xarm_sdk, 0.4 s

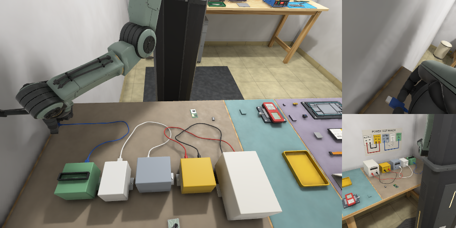R 512 -289 68, 20 -22 -95, -86 -51 -6, 4, tips 22 39 128, 24 70 131, 8 54 75, -13 52 67. Base. Camera 739 208 564, -63 -16 -76, -27 96 3
arm.set_servo_cartesian([511.7, -289.4, 67.8, -176.4, -17.1, -60.3])
arm.set_gripper_position(30)
arm.move_thumb(22.0, 38.6, 128.3)
arm.move_index(24.3, 69.7, 130.9)
arm.move_middle(8.2, 53.9, 75.2)
arm.move_ring(-13.4, 52.0, 67.1)
base.move(0.0, 0.0, 0.0)

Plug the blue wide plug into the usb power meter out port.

arm.set_servo_cartesian([502.8, -256.9, 133.0, -173.7, -20.4, -49.8])
arm.set_gripper_position(0)
arm.move_thumb(25.0, 54.8, 121.3)
arm.move_index(27.6, 54.7, 123.0)
arm.move_middle(8.2, 54.0, 76.0)
arm.move_ring(-13.4, 52.1, 67.1)
